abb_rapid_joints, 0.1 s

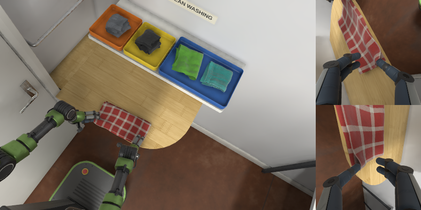R joints -16 -13 84 -2 -65 14, 445 -143 54, 72 3 -69, 69 4 72, 36, tips 0 -27 146, 12 26 147, -12 26 147. L joints -1 -12 83 5 -67 -45, 430 136 55, 51 -51 -69, -50 49 -72, 36, tips 0 27 146, 12 -26 146, -12 -26 147. Torso joints 841. Base. Camera 208 -242 1284, 37 9 -93, 50 -86 11
T_ROB_R: MoveAbsJ [-16.2,-12.9,83.6,-1.9,-64.9,14.3], vmax, fine, tool0;
T_ROB_R: g_MoveTo 35.9;
T_ROB_R: Set_thumb [0.0,-27.0,145.8];
T_ROB_R: Set_index [11.5,25.8,146.6];
T_ROB_R: Set_middle [-11.5,26.3,146.9];
T_ROB_L: MoveAbsJ [-1.3,-12.1,83.0,4.6,-66.7,-45.1], vmax, fine, tool0;
T_ROB_L: g_MoveTo 36.2;
T_ROB_L: Set_thumb [0.0,27.4,145.5];
T_ROB_L: Set_index [11.5,-25.8,146.4];
T_ROB_L: Set_middle [-11.5,-26.0,146.5];
Set_torso [841.2];
Set_base [0.0,0.0,0.0];

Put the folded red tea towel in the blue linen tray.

T_ROB_R: MoveAbsJ [-15.3,-14.0,84.5,-1.6,-64.6,11.8], vmax, fine, tool0;
T_ROB_R: g_MoveTo 41.0;
T_ROB_R: Set_thumb [0.0,-29.9,145.8];
T_ROB_R: Set_index [11.5,28.8,146.6];
T_ROB_R: Set_middle [-11.5,28.3,146.9];
T_ROB_L: MoveAbsJ [-0.9,-13.3,84.0,4.4,-66.3,-42.8], vmax, fine, tool0;
T_ROB_L: g_MoveTo 40.3;
T_ROB_L: Set_thumb [0.0,29.3,145.5];
T_ROB_L: Set_index [11.5,-28.8,146.4];
T_ROB_L: Set_middle [-11.5,-28.0,146.5];
Set_base [0.0,0.1,0.0];
